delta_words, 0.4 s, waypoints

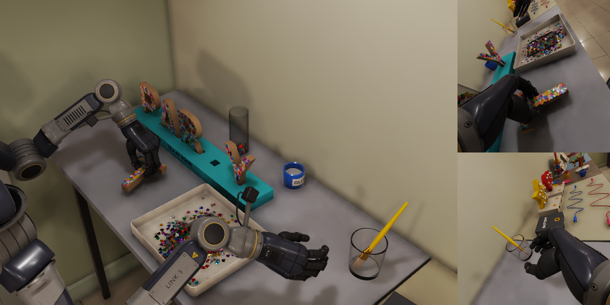R 159 807 756, 64 47 61, 68 4 -73, 32, tips 15 23 124, 21 71 125, 4 70 125, -12 71 122, -28 73 109. L -261 886 1123, -4 99 -10, -85 2 52, 18, tips 15 -31 124, 24 -64 125, 7 -64 125, -10 -41 58, -22 -41 53. Base. Camera 926, -1 59 80, 100 2 0

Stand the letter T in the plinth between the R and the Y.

R right 0 tipaway 0 open 1t500500500m500499500r500500500l500500500 L right 16 up 29 near 10 tipaway 10 cw 2 tipright 11 close 15t502488496i499506498m500506498r499499498l500499498 B500500500
